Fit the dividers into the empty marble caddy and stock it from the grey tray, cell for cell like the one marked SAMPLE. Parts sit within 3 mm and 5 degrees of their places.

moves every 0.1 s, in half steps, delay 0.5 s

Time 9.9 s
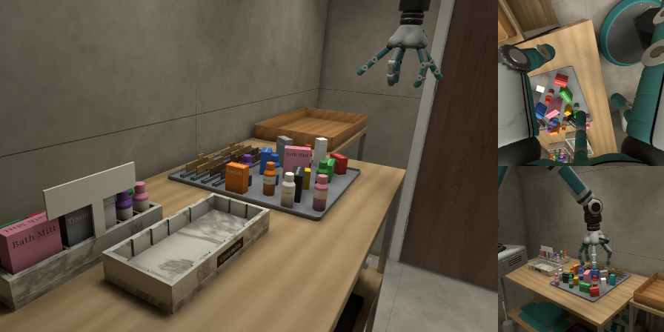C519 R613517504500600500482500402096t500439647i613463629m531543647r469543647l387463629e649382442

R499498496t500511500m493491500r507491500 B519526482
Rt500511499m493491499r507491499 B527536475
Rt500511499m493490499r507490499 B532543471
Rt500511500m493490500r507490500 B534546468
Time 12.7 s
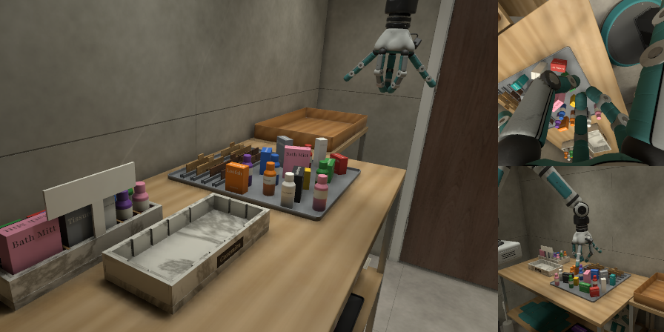C519 R597523487500600500465500406015t500484647i612464630m509512647r491513647l388464630e623388421

R500538498e500540500
R500538500e500540500
R500538500e500540500
R502538499e500540500
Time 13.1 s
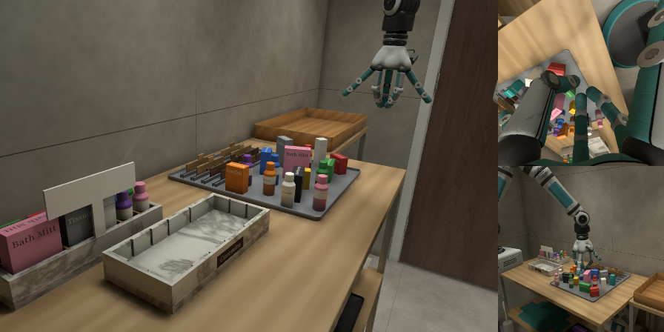C519 R597533487500600500465500406015t500484647i611464631m509512647r491513647l389464631e622397421

R502536499e500538498
R500538498e500540498
R500534498e501540496
R500522498e502532492
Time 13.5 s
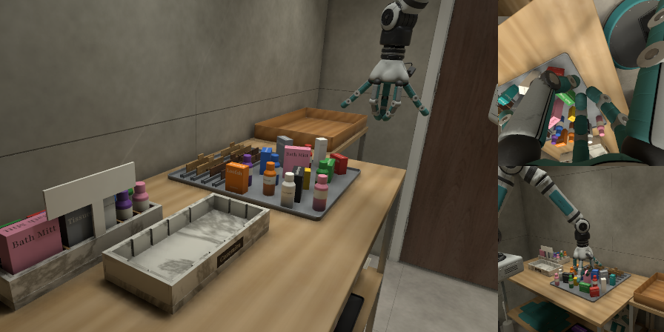C519 R597542488500600500465500406015t500484647i611464631m509512647r491513647l389464631e622406422

R502508499e501516494
hold
hold
hold
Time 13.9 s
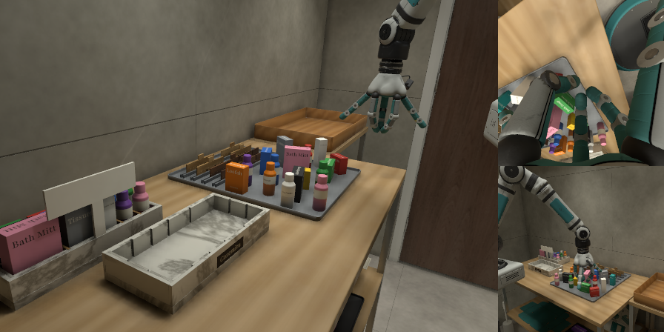C519 R597551487500600500465500406015t500484647i611464631m509512647r491513647l389464631e622415421

hold
R478500498500508500500
R452502500500518500500
R424502499500532500500
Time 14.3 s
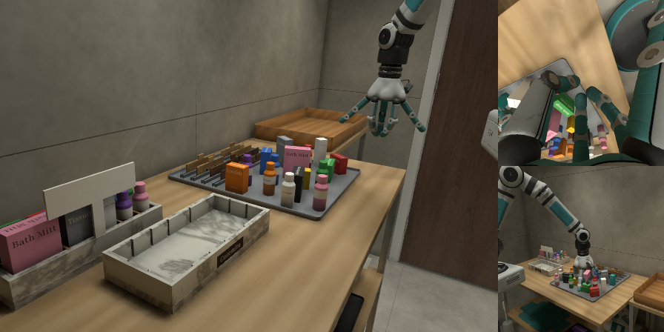C519 R597552487500600500465500406015t500484647i611464631m509512647r491513647l389464631e623417420

R401502500500546500500
R385504499500556500500
R376504499500564500500
R372502498501572502500
R374502499501576502500
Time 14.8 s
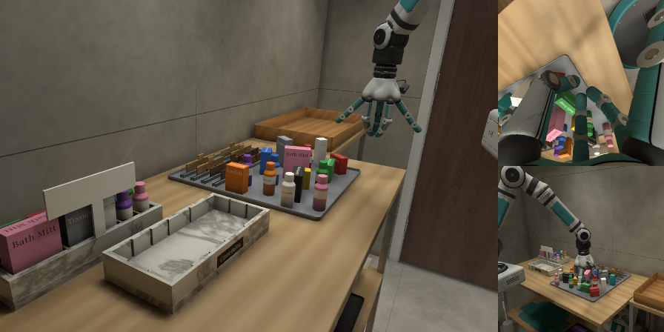C519 R590552487500600500457500410015t500484647i611464631m509512647r491512647l389464631e619418422

R374502499500576502500
R374504501500576502500
R374504501501574502500
R374502499501572502500
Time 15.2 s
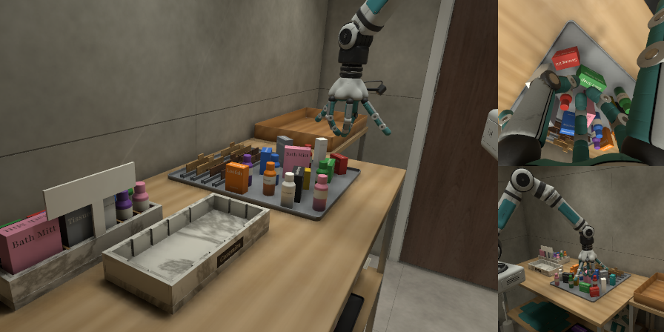C519 R564553488501600500422501438015t500484647i611464631m509512647r491512647l389464631e606424425

R379502498500566502500
R386504500500558502500
R405510501501548502500
R426518500501536502500
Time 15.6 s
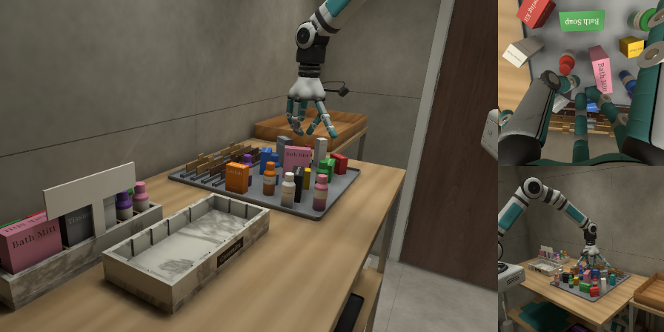C519 R536554488501600500400501490015t500484647i611464631m509512647r491512647l389464631e592434428

R455526499500522502500
R480530499500510502500
R496520501
hold
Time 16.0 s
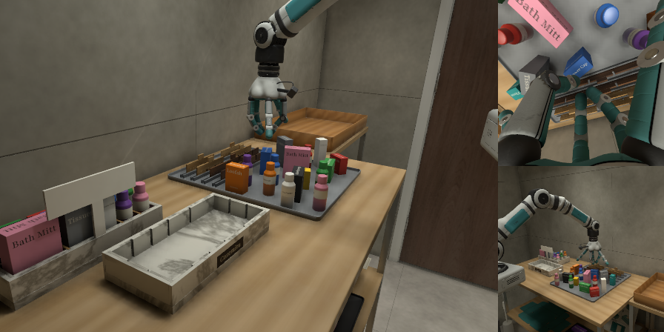C519 R510555488501600500407501537015t500484647i611464631m509512647r491512647l389464631e579448430

hold
hold
hold
R502516499
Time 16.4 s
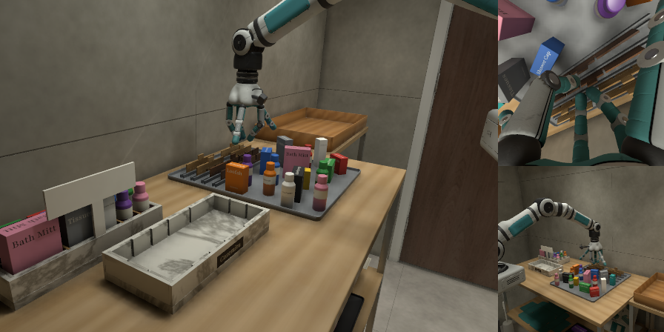C519 R501561488500600500413501550015t500484647i611464631m509512647r491512647l389464631e574456431

R502534499
R502548499
R502550499502500500500
R502546499
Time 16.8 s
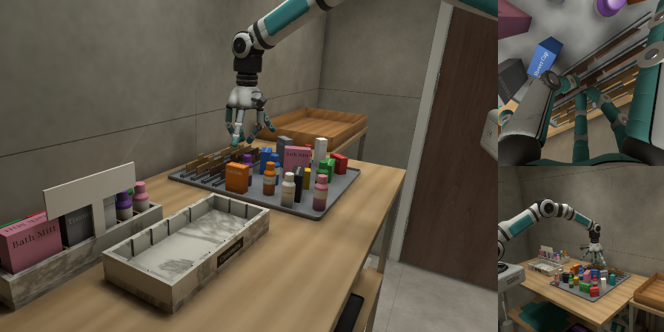C519 R501561488500600500413500550015t500484647i611464631m509512647r491512647l389464631e574456431

R502532499
R502516499
hold
hold
